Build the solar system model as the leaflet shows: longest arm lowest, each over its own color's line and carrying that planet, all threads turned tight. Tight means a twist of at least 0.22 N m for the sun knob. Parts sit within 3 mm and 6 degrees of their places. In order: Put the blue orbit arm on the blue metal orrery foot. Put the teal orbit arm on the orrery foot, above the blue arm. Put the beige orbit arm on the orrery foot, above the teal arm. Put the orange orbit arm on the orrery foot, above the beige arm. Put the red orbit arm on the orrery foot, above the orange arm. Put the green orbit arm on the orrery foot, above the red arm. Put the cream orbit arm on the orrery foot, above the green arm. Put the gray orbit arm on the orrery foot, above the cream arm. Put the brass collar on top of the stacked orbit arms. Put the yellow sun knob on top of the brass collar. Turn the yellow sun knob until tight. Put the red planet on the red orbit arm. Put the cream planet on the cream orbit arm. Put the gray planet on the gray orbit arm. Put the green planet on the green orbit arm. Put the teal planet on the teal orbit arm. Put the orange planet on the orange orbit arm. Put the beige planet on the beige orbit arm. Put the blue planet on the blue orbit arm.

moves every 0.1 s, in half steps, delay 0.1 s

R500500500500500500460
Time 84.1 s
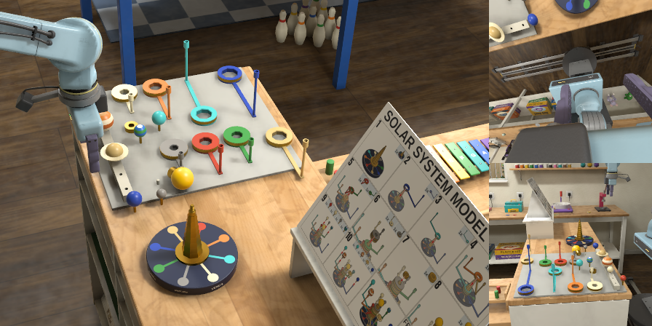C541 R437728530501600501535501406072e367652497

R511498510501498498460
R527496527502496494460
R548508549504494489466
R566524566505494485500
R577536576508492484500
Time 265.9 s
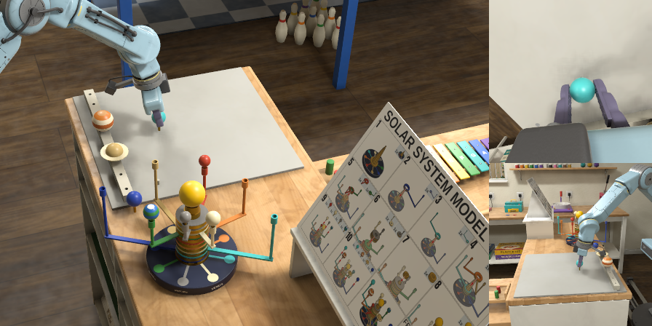C541 R459795637519598505518501402032e399698592

hold
R505488493
R511468481
R524454457
R539452433
R549458416502500501500
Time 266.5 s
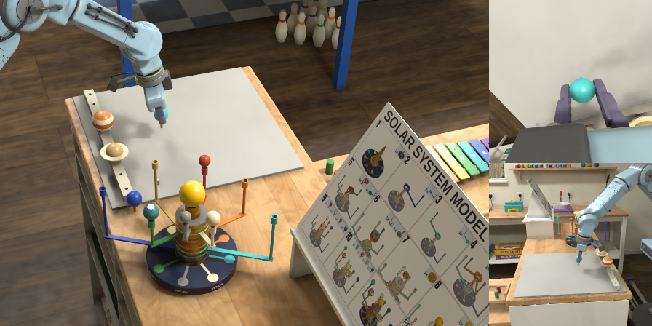C541 R462789633519598505518501402032e400693588

R551458410
R550458414
R551458412
R551458412502500501500
R551458412
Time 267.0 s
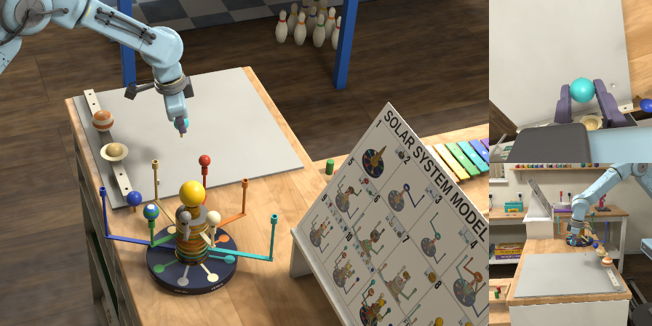C541 R476777609519598506518502402032e406685572

R550458414
R551460412
R551460412
R550458414502498501500
R551458412
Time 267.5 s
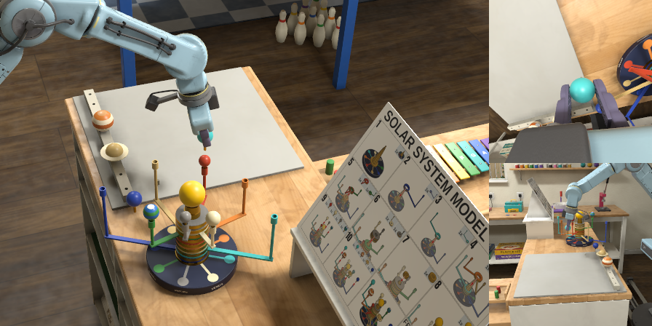C541 R490766585519598507518503402032e411681557

R551458410
R551460412
R551458412502500501500
R551458412
R550460414
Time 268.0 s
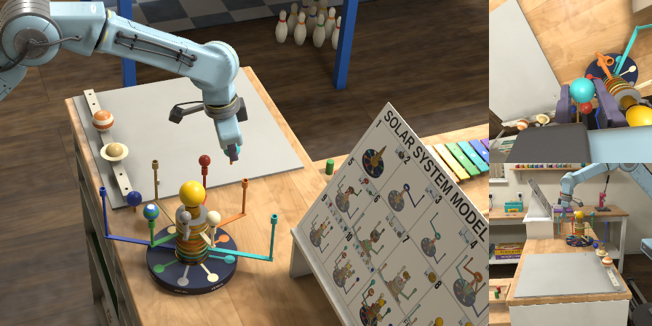C541 R504754561519598508519505402032e418681543

R553458413
R551460412503500499500
R550474414
R549500416
R541532434
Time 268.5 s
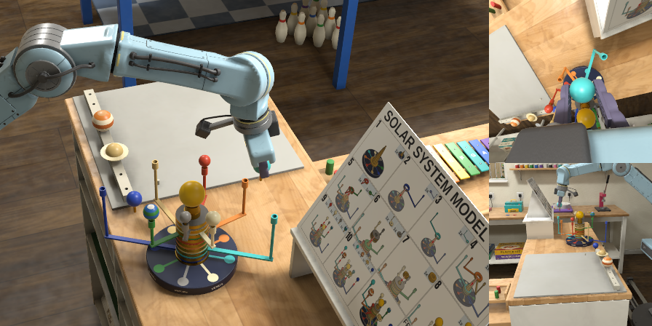C541 R516744540519598510519506402032e427688530

R522556463
R507552487
R501526498500500500500
R500506500
hold
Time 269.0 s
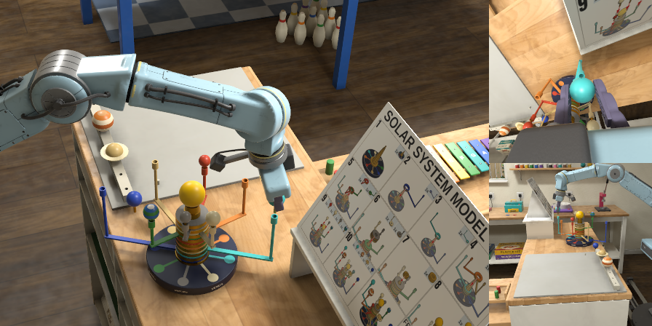C541 R523754528519598510519506402032e432696525

hold
hold
R500508500501500498500
R499518502
R498520499501500498500
R498520499
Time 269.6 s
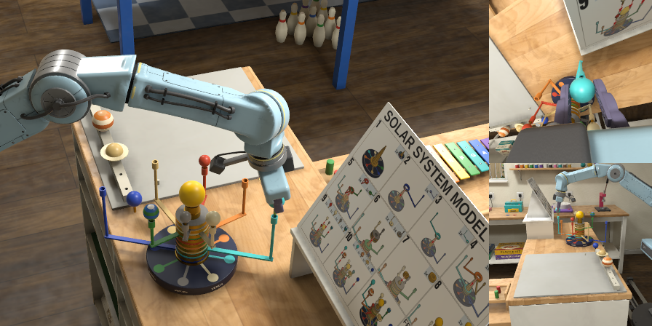C541 R523755528520597510520506402032e432696525

R500516500
R500518500
R500510500
hold
R500500500
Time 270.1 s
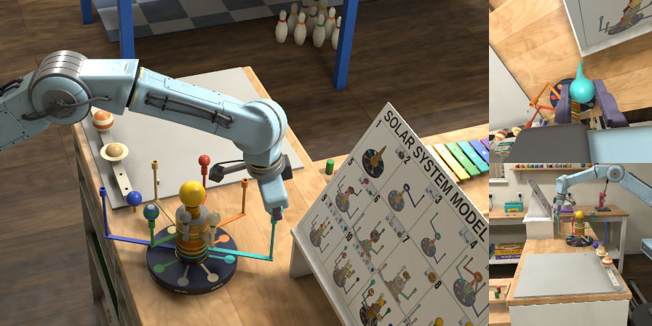C541 R523760528520597510519506402032e433696525

hold
hold
R499500502500500500510
R499500502500500500503
hold
hold
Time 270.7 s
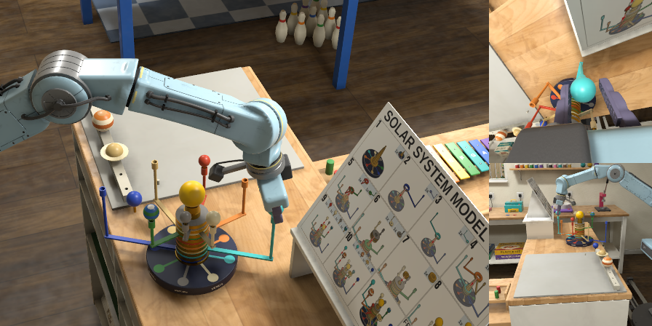C541 R523760529520597510519506402036e432696525

hold
hold
hold
R500500500500498500527
hold
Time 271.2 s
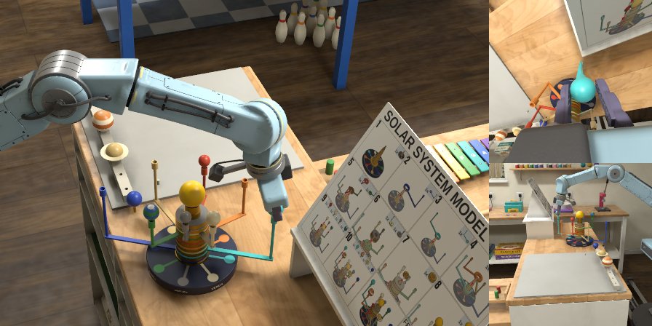C541 R523760529520597510520506402035e432696525

R500500500500500500500
hold
hold
hold
R499496502
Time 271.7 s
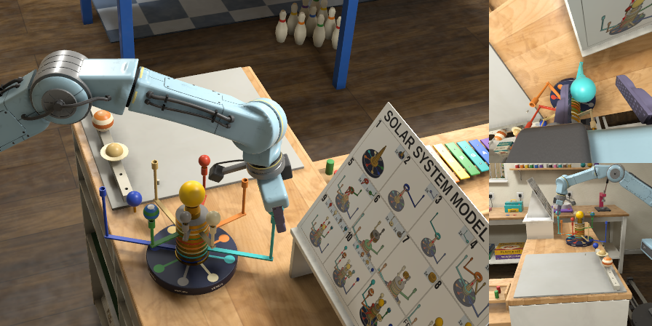C541 R523760529520597510520506402062e433696525

R498490506
R497472508
R498448506
R486434516500502500500
R465438538
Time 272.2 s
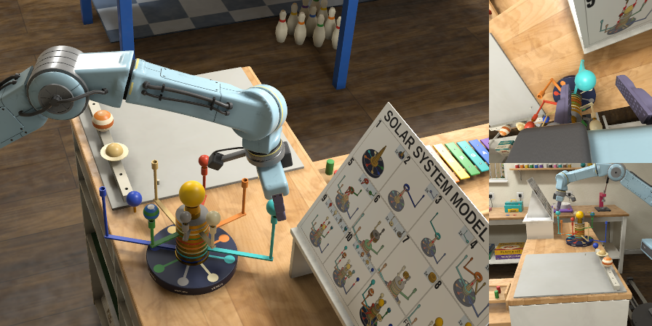C541 R522752530520597510520506402062e431694526

R445460559500504500500
R435490570499504502500
R429510574499504502500
R428516576497504501500
R428516576498504499500
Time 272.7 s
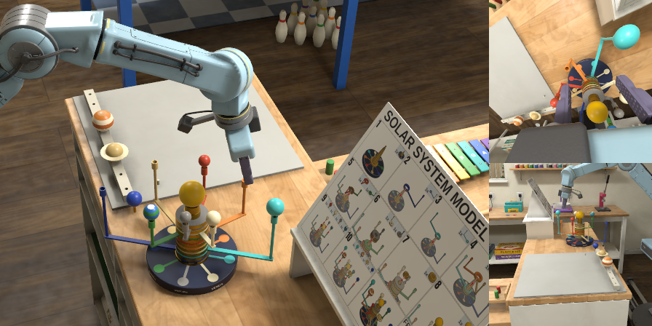C541 R508746545520597510517506402062e418680534

R431518575
R428516576499504502500
R426516576
R427516578497504501500
R428516576498504499500
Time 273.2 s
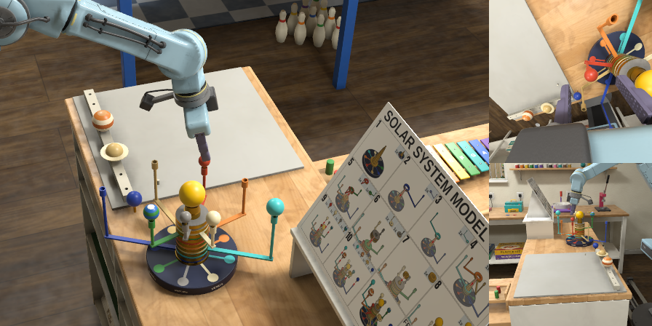C541 R486751567520598508513505401062e405671544

R428518576498504499500
R429516574
R430516577499504502500
R430516577
R428518576497504501500
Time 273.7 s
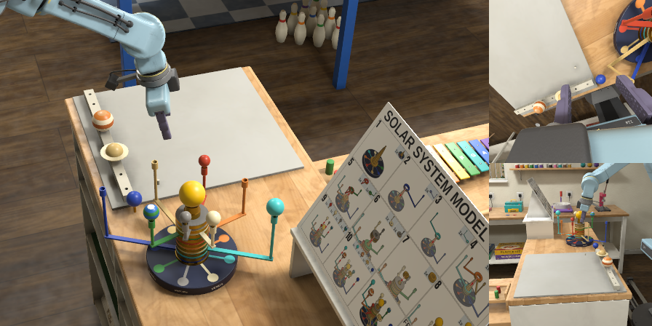C541 R467756588520598506509504400062e393667553

R429516574498504499500
R427518578500504500500
R428518576500504500500
R430518577497504501500
R430516577
